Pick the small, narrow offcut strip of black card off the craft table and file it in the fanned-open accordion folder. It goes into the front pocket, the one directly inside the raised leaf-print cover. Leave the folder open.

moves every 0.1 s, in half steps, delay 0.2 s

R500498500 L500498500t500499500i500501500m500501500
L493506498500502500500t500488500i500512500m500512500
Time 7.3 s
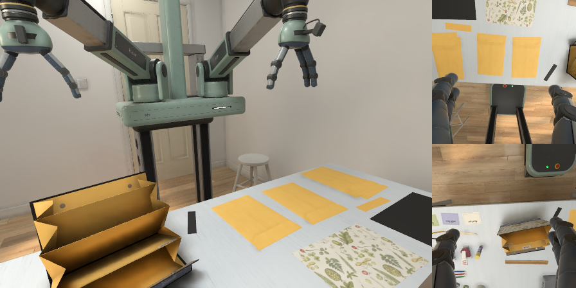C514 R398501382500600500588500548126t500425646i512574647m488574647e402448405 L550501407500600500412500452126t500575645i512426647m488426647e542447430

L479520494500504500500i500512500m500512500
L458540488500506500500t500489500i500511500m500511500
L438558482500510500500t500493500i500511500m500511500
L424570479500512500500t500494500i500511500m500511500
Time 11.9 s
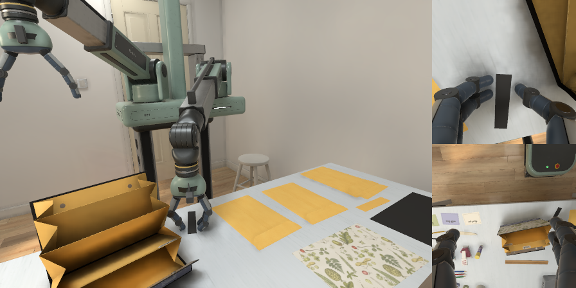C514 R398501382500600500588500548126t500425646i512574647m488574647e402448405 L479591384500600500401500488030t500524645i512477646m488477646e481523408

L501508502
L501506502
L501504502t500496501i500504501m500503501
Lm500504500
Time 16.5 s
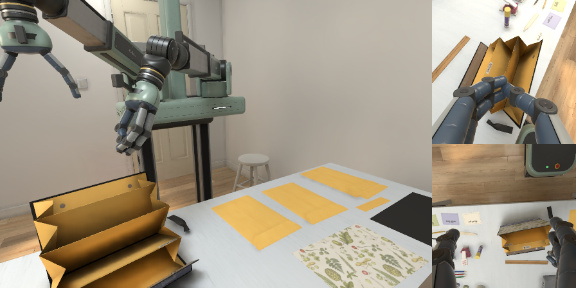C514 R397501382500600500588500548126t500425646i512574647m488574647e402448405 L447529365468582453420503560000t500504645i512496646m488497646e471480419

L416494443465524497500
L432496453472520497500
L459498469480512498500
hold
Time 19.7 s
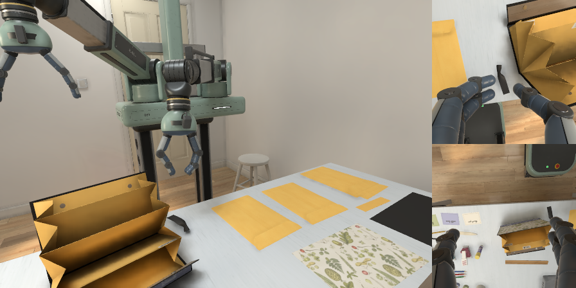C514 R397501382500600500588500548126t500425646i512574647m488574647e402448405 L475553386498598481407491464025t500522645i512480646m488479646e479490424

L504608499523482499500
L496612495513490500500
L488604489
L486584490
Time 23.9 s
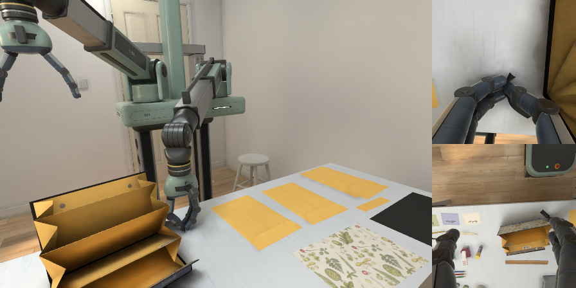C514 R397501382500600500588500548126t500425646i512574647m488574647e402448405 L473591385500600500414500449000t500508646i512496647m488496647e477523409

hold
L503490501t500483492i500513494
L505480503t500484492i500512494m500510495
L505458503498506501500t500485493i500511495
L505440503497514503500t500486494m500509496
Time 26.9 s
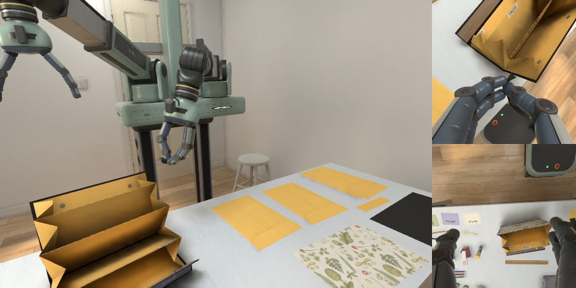C514 R397501382500600500588500548126t500425646i512574647m488574647e402448405 L469541383472593476408482535000t500507647i512496647m488496647e488484422

L446456463471542501500
L443466460469542502500
L442474456468542500500
L441480454468540500500
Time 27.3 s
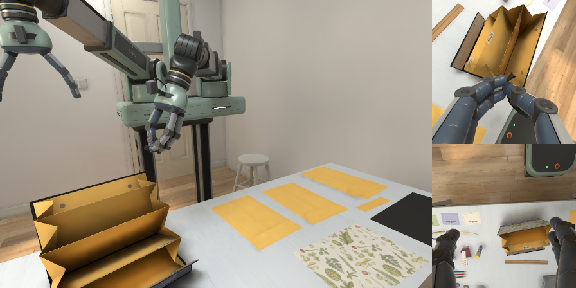C514 R397501382500600500588500548126t500425646i512574647m488574647e402448405 L461532377464588469420488559000t500507647i512496647m488496647e485479421

L438486453466540498500
L437490453466538498500
L437492453466538498500
L438494453465536497500
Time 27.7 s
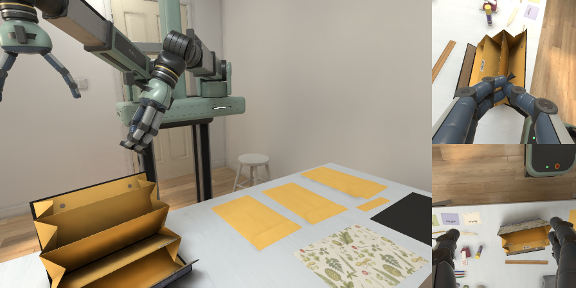C514 R397501382500600500588500548126t500425646i512574647m488574647e402448405 L451529369457582463436500577000t500507647i512496647m488496647e481479417

L438494453463536497500
L438496453461536496500
L438498453461534496500
L443500455463532495500
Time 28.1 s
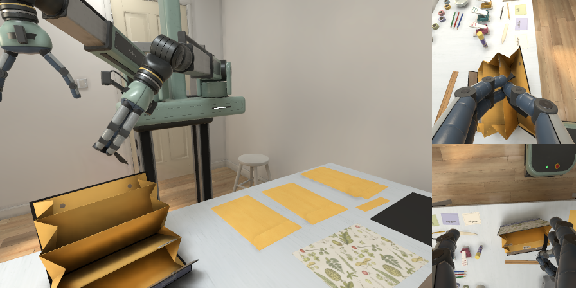C514 R397501382500600500588500548126t500425646i512574647m488574647e402448405 L440528361450575458454518587000t500507647i512496647m488496647e475482412

L452500461469526495500
L465498471476518497500
L480496483487510498500
hold
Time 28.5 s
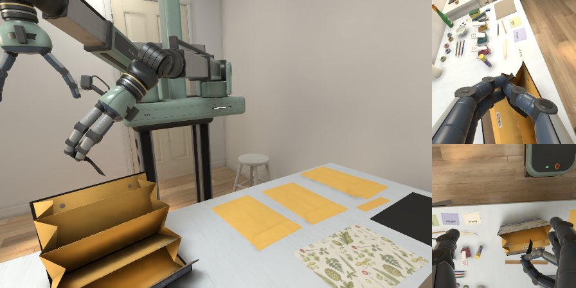C514 R397501382500600500588500548126t500425646i512574647m488574647e402448405 L430528354443568453471537588000t500507647i512496647m488496647e470486407

L497498499498502501500
hold
L503498501
hold
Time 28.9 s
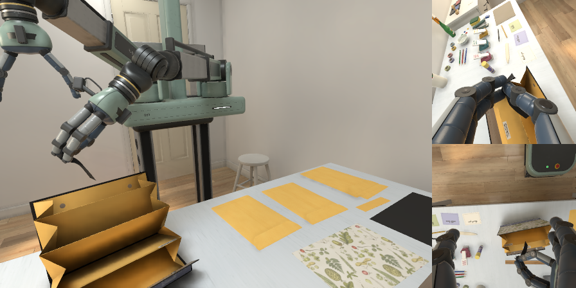C514 R397501382500600500588500548126t500425646i512574647m488574647e402448405 L428528351442565452475542587000t500507647i512496647m488496647e468487405

hold
L503498501
L501508504
L503524510
L505548515
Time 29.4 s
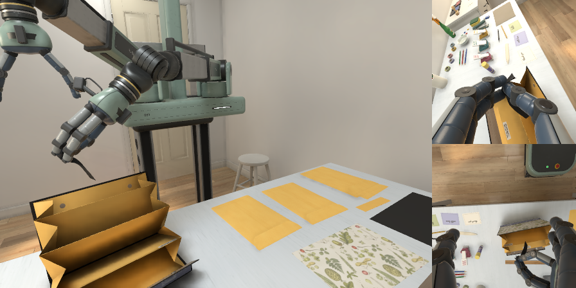C514 R397501382500600500588500548126t500425646i512574647m488574647e402448405 L428528351441565452475542587000t500507647i512496647m488496647e468487406

L509568522
L512576525
L515574527
L513562521
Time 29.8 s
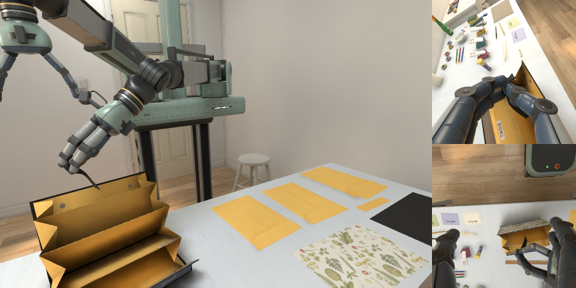C514 R397501382500600500588500548126t500425646i512574647m488574647e402448405 L428536354441565452475542587000t500507647i512496647m488496647e469492407

L512548517
L508532512t500491495i500506497m500506497
Lt500500498i500497499m500497499
Lt500510499i500487500m500488500
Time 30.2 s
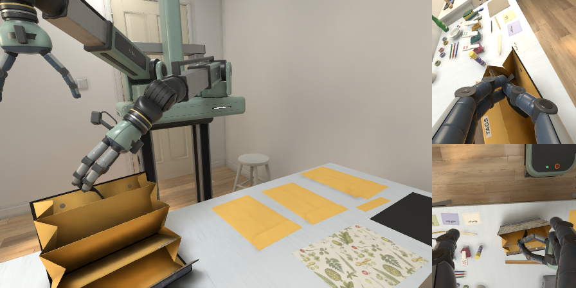C514 R397501382500600500588500548126t500425646i512574647m488574647e402448405 L430546357441565452475542587000t500507647i512496647m488496647e471502411

Lt500514500i500484500m500485500
Lt500513500i500486500m500486500
Lt500507500i500493500m500493500
Lt500502500
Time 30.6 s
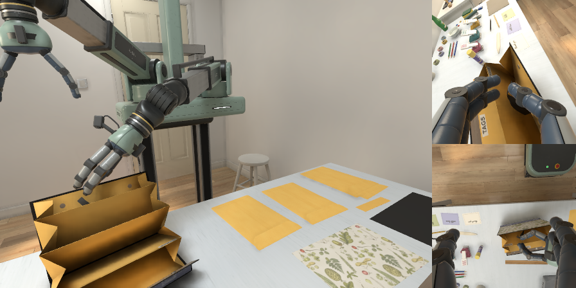C514 R397501382500600500588500548126t500425646i512574647m488574647e402448405 L430548358441565452475542587015t500517646i512485647m488485647e471504412

hold
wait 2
L505476503
L512450505t500505500i500494500m500494500
L533416510t500517500i500482500m500483500
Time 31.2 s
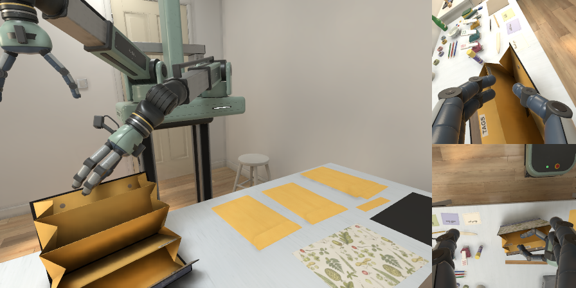C514 R397501382500600500588500548126t500425646i512574647m488574647e402448405 L430548358441565452475542587024t500521646i512480647m488480647e471504412

L556396516t500517500m500483500
L582392526
L603402532
L617416536
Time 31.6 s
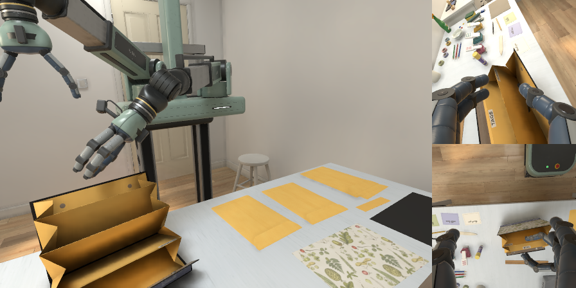C514 R397501382500600500588500548126t500425646i512574647m488574647e402448405 L434537359442565452475542587049t500534646i512467647m488468647e474495413

L624430538i500499500
L614446534
L598460529
L565476519
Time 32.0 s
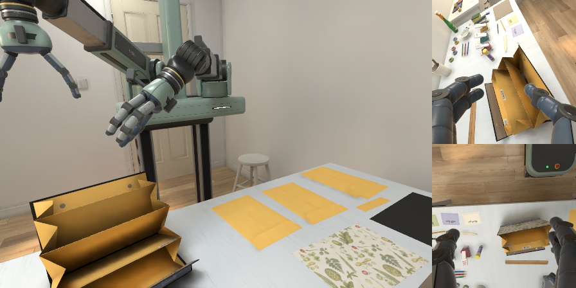C514 R397501382500600500588500548126t500425646i512574647m488574647e402448405 L452522364442565452475542587059t500539646i512463647m488463647e489483419

hold
L512496505
hold
hold
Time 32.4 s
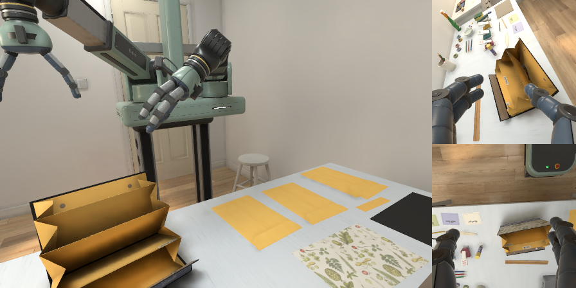C514 R398501382500600500588500548126t500425646i512574647m488574647e402448405 L464518368441565452475542587059t500539646i512462647m488462647e500479422

hold
hold
hold
hold
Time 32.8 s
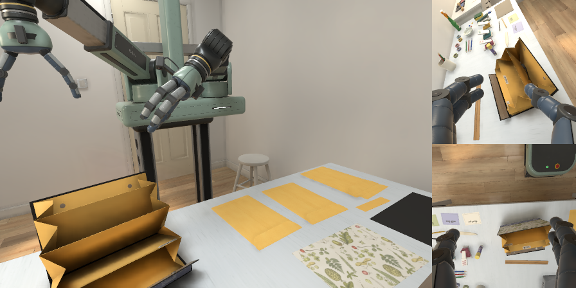C514 R398501382500600500588500548126t500425646i512574647m488574647e402448405 L465518368441565452475542587059t500539646i512462647m488462647e500479423

hold
hold
hold
hold
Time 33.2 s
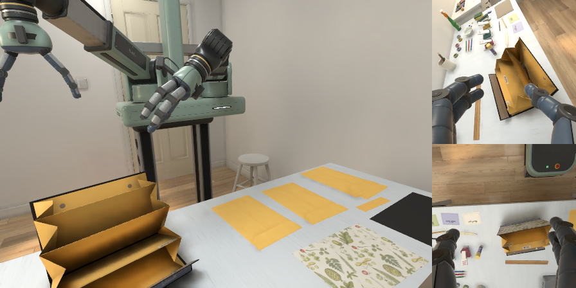C514 R398501382500600500588500548126t500425646i512574647m488574647e402448405 L465518368441565452475542587059t500539646i512462647m488462647e500479423

done
